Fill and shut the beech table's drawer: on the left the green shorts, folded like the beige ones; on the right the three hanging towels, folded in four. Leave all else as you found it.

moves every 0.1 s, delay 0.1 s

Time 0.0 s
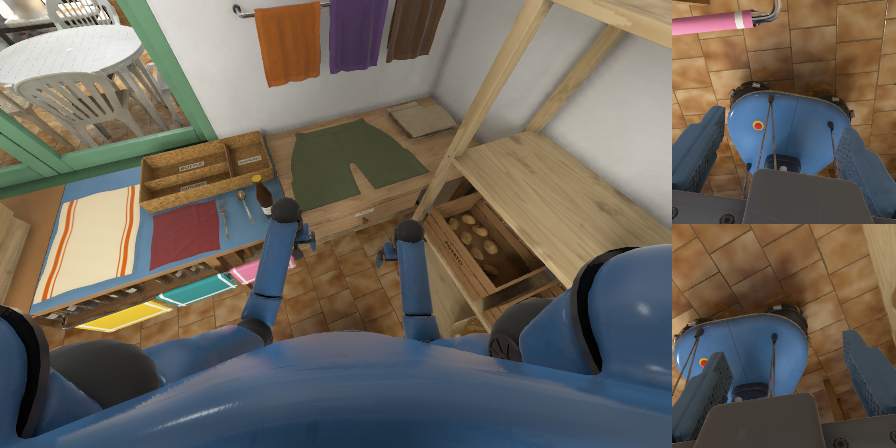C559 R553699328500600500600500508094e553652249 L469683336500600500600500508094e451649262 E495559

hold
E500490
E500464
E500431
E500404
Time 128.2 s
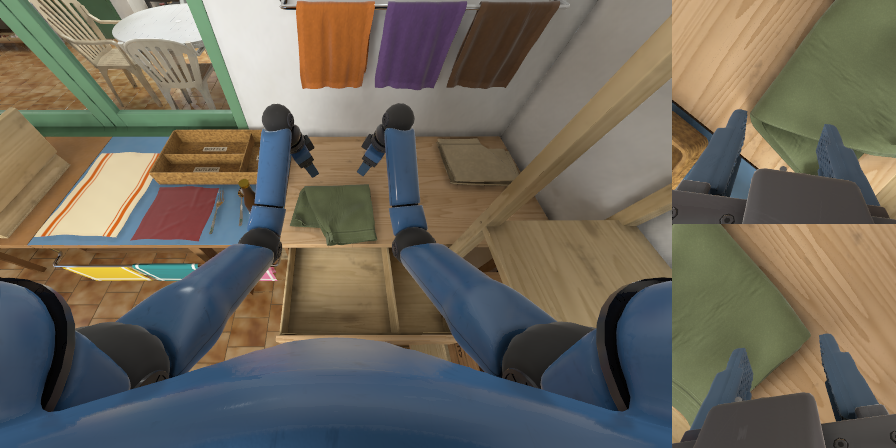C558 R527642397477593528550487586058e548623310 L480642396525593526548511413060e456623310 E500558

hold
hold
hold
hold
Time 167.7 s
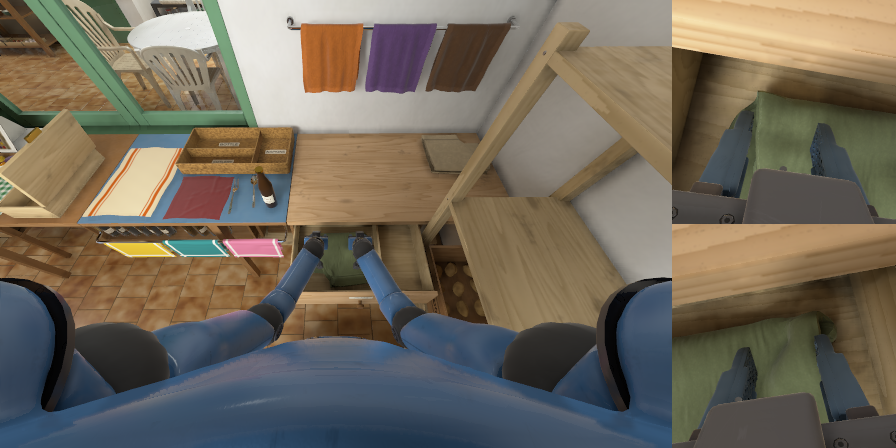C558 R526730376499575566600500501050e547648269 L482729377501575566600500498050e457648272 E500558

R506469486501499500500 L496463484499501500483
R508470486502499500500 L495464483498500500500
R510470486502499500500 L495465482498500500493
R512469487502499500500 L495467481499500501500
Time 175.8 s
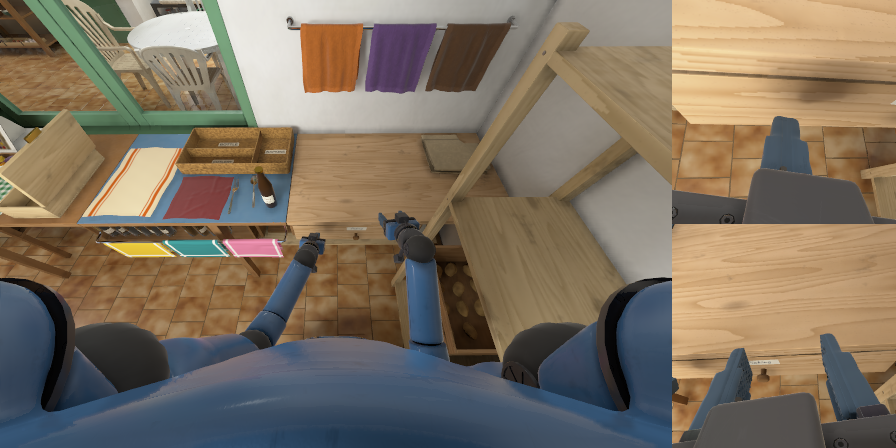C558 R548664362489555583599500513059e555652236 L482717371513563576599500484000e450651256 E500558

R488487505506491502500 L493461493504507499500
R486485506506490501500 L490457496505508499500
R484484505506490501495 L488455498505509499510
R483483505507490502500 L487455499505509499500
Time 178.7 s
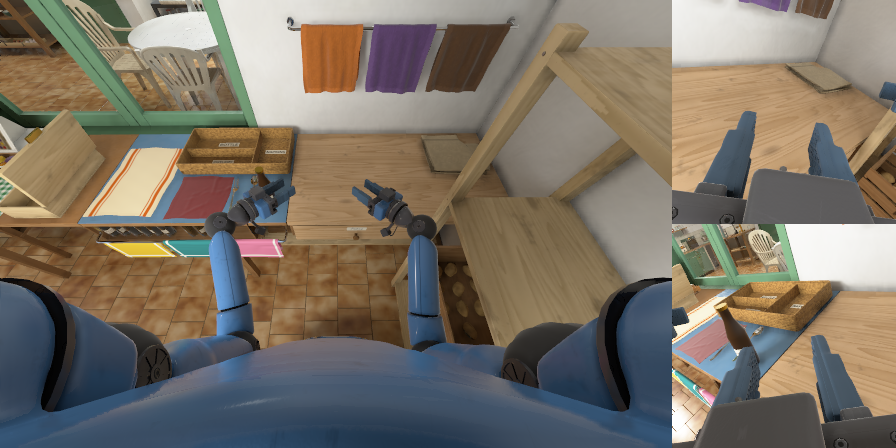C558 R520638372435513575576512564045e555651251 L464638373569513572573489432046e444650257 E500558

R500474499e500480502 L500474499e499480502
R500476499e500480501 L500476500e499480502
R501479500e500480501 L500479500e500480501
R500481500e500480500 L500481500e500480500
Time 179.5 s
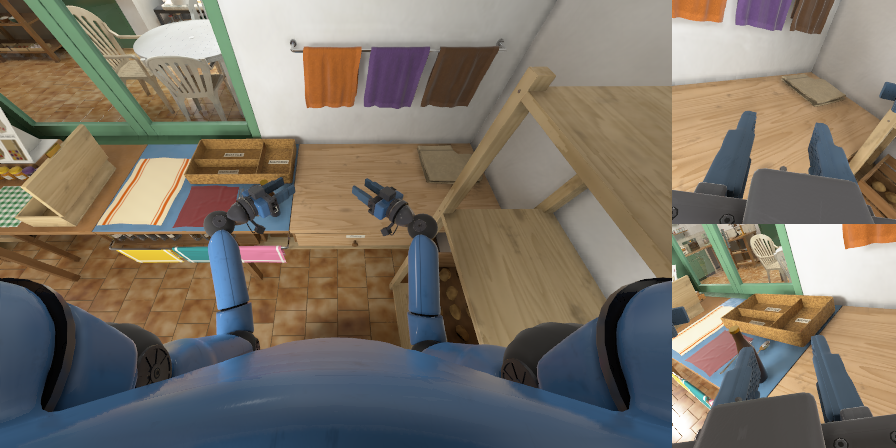C558 R520637372435513575576512564045e555652251 L464637373569513572573489432046e444651257 E500558

hold
hold
hold
hold
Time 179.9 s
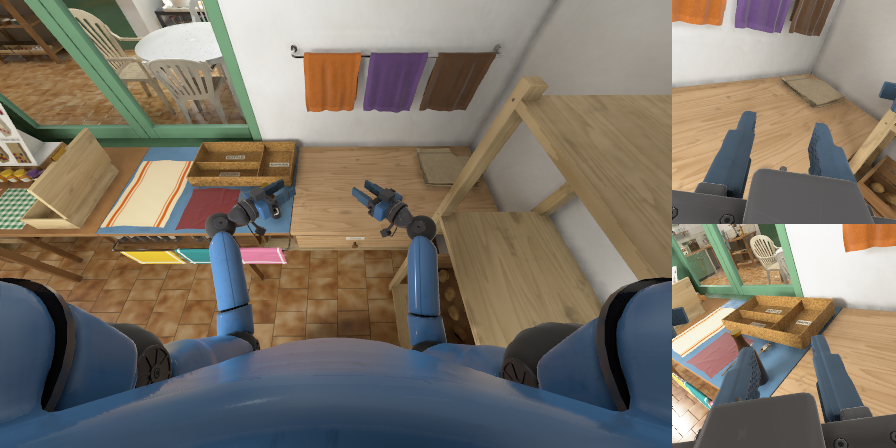C558 R520639372435513575576512564045e555652251 L464639373569513572573489432046e444651257 E500558

hold
B501500500
B504500500
B507500500
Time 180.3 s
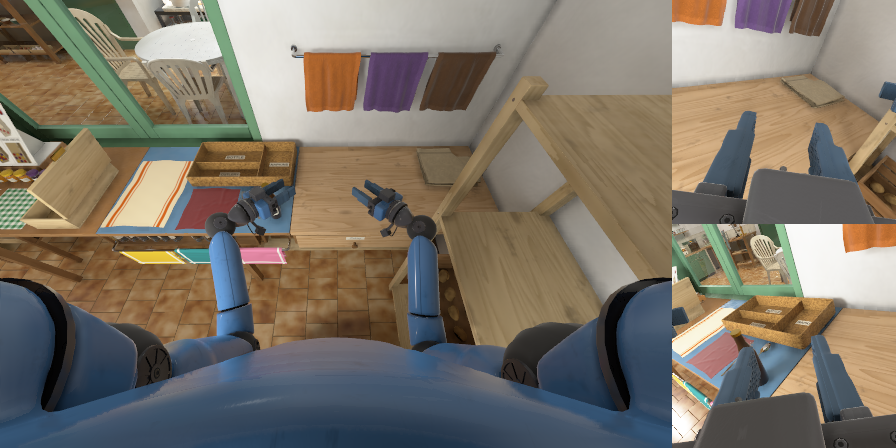C558 R520639372435513575576512564045e555652251 L464639373569513571573489432046e444651257 E500558

B511500500
B514499500
L500501502 B518499500
B521499500
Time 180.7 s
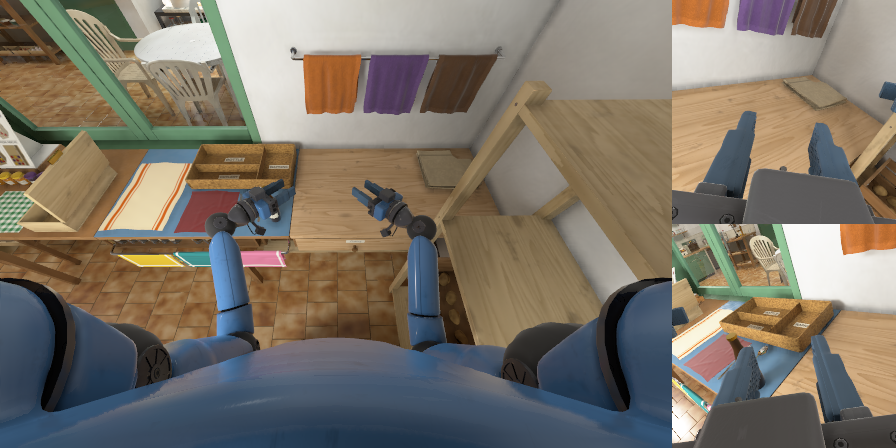C558 R520639372435513575576512564045e555652250 L464639373569513572573489432046e444651256 E500558

B523500500
B525499500
B528499500
B530499500
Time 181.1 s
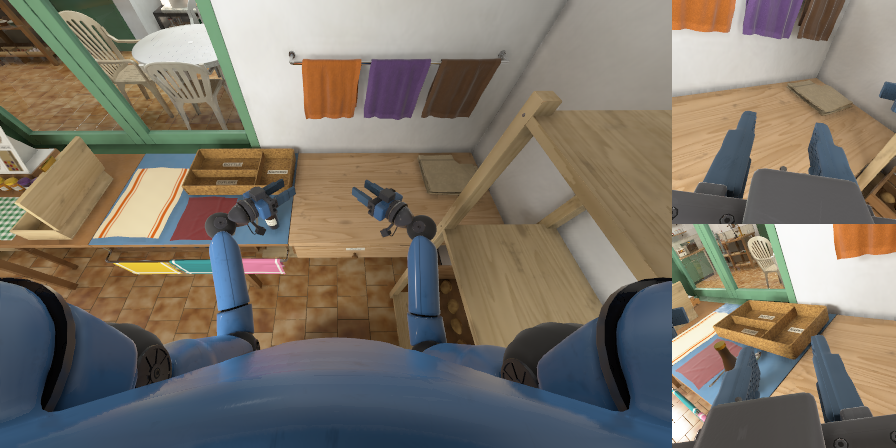C558 R520639372435513575576512564045e555652250 L464639373569513572573489432046e444651255 E500558

B532499500
B534499500
B536499500
B537499500
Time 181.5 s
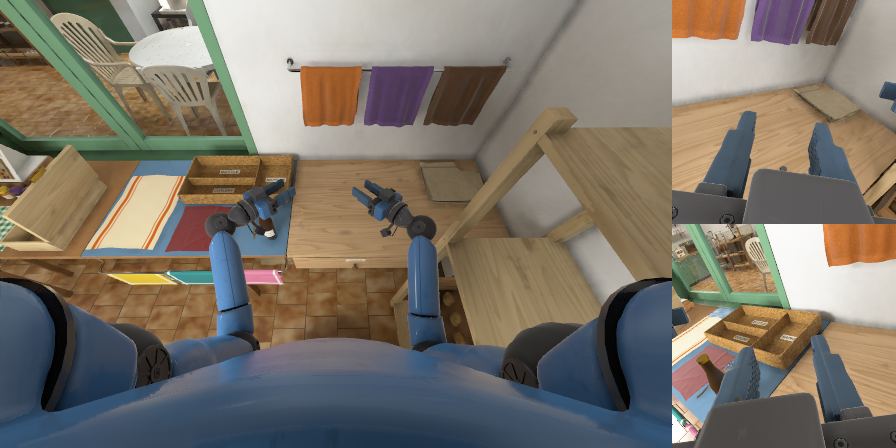C558 R520639372435513575576512564045e555652249 L464639373569513572573489432046e444651255 E500558

B538499500
B539499500
B540499500
B539498500
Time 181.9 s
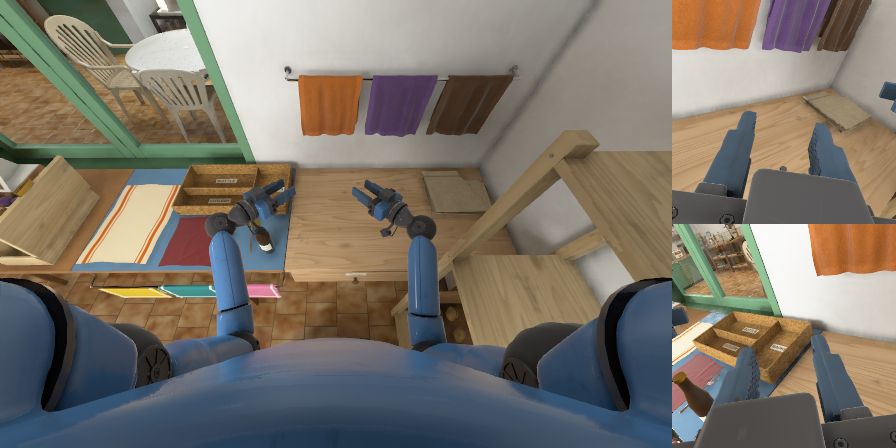C558 R520639372435513575576512564045e555652251 L464639373569513572573489432046e444651257 E500558

B539498500
B538499500
B538499500
B537499500
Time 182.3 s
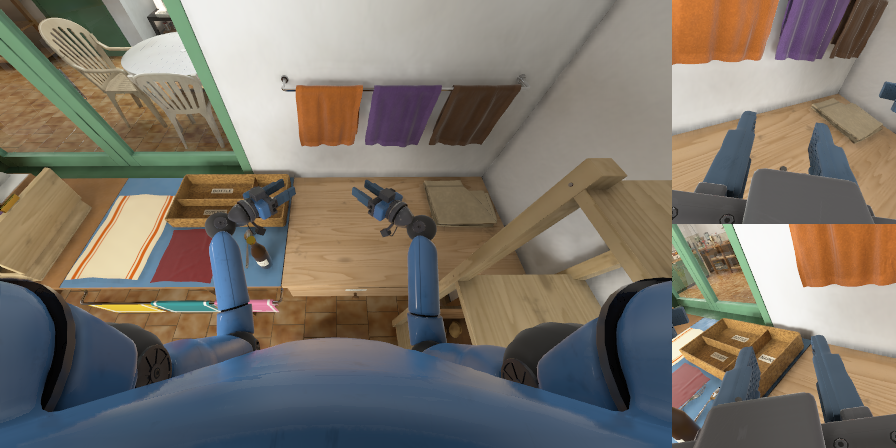C558 R520639372435513575576512564045e555652249 L464639373569513572573489432046e444651254 E500558

B535499500
B533499500
B532499500
B530499500
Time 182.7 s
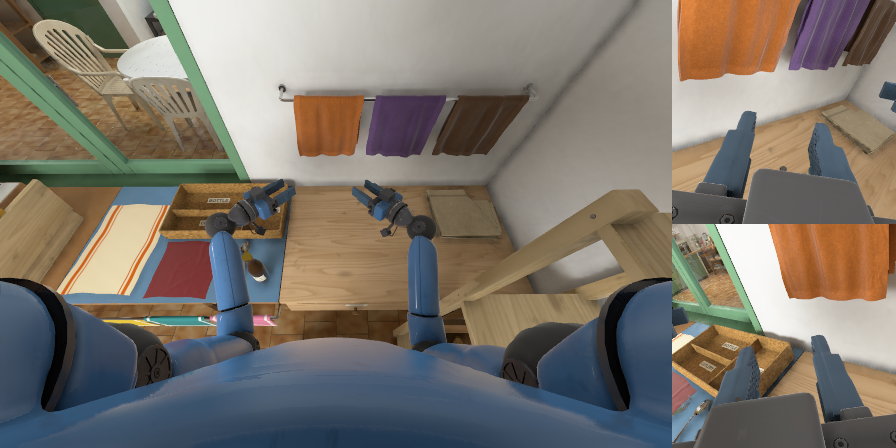C558 R520639372435513575576512564045e555652249 L464639373569513572573489432046e444651254 E500558

B528499500
B525499500
B522499500
B519499500
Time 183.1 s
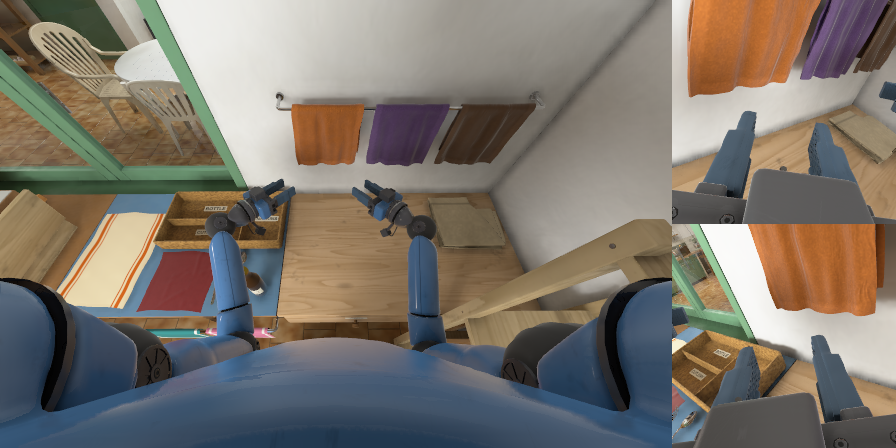C558 R520639372435513575576512564045e555652249 L464639373569513572573489432046e444651255 E500558

B516500500
B513500500
B510500500
B507500500
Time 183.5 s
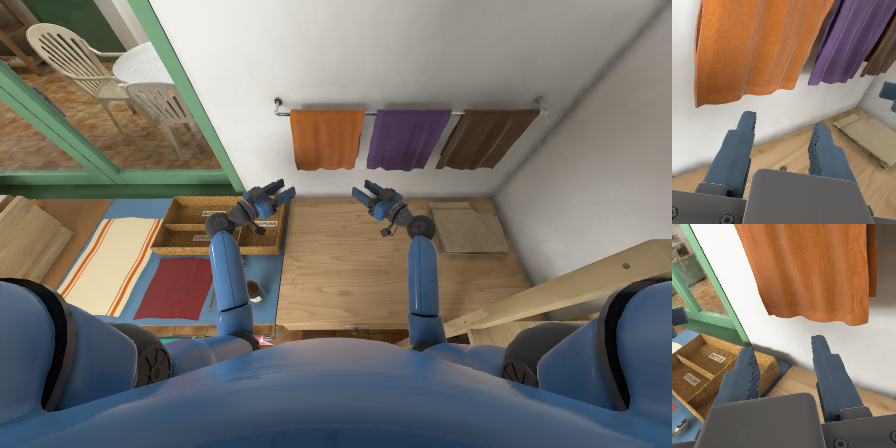C558 R520639372435513575576512564045e555652251 L464639373569513572573489432046e444651256 E500558

hold
hold
hold
hold
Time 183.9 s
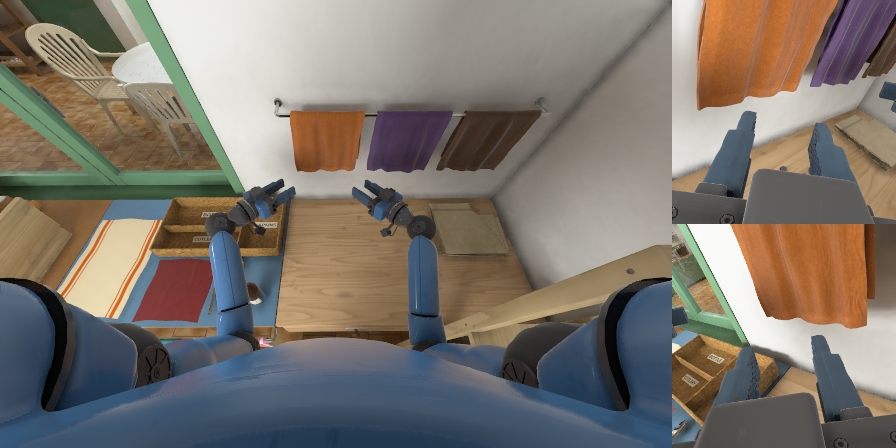C558 R520639372435513575576512564045e555652251 L464639373569513572573489432046e444651256 E500558

hold
hold
R500501502
R501503504 L497502503
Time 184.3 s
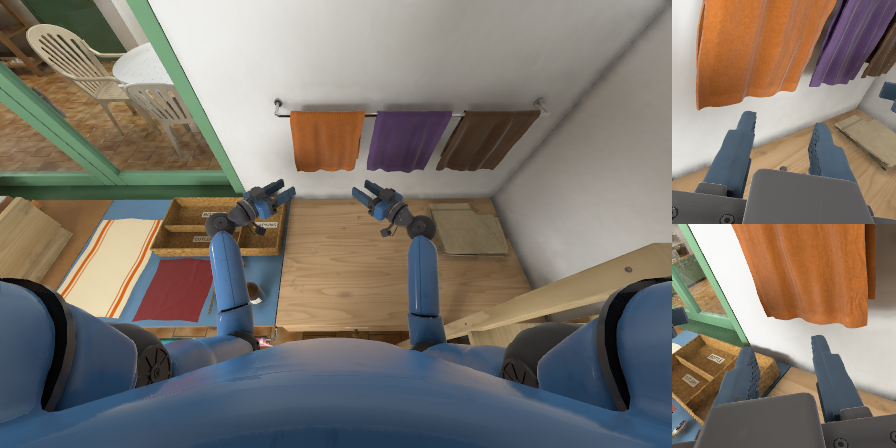C558 R520639372435513575576512564045e555652251 L464639373569513572573489432046e444651256 E500558

R503505507501500500503 L493505506501500500500
R504508513502500500500 L489508510502500500500
R505510518502500500505 L487511514502500500504
R506513521502500500500 L487513518502500500500
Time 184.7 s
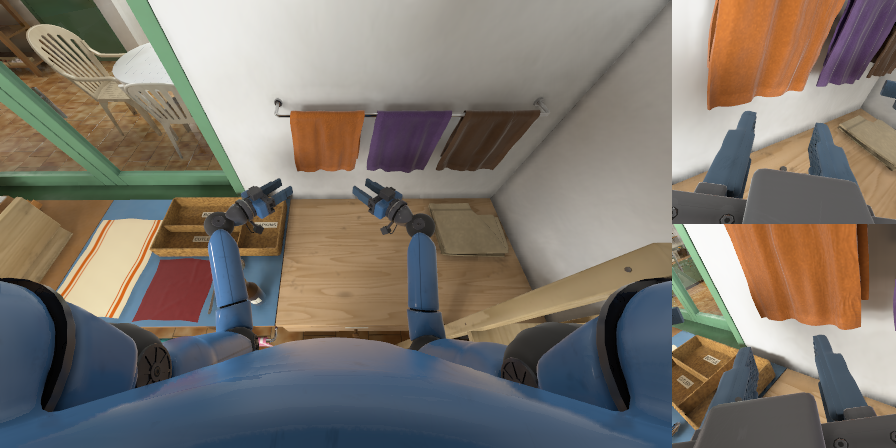C558 R521642377435511575576510565050e555652254 L460642377569511572573490432046e443651259 E500558

R506515523503500500500 L487515519502500500506
R506515523503500500500 L489514519503500500500
R506513521503501500504 L492513519503499500503
R506512520 L495513518503499500500
